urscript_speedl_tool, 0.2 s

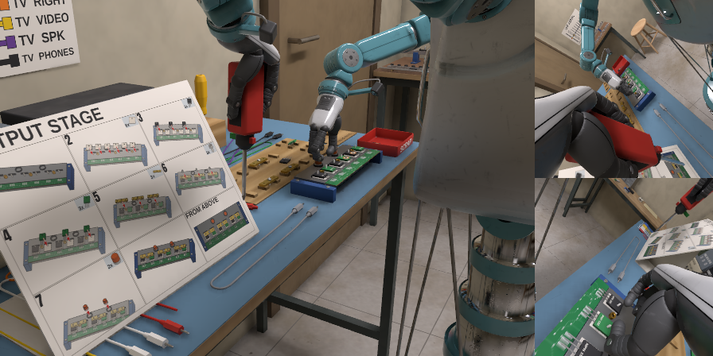R 118 391 1073, -2 100 -2, -53 -3 -85, 14, tips 18 27 107, 18 68 108, 6 43 75. L -25 206 800, -15 99 9, -51 0 -86, 35, tips 2 -13 123, 22 -61 125, 3 -66 126. Base. Camera 453, 0 37 93, 100 1 0

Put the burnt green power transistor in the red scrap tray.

speedl(in_tool([0.023, -0.214, -0.002, 0.00, 0.00, 0.00]), a=5) # right
rq_move(218) # right
set_thumb([0.000, 0.000, 0.000]) # right
set_index([0.000, 0.000, 0.000]) # right
set_middle([0.000, 0.000, 0.000]) # right
speedl(in_tool([0.000, 0.000, 0.000, 0.00, 0.00, 0.00]), a=5) # left
rq_move(202) # left
set_thumb([0.000, 0.000, 0.000]) # left
set_index([0.000, 0.000, 0.000]) # left
set_middle([0.000, 0.000, 0.000]) # left
set_base([0.000, 0.000, 0.00])
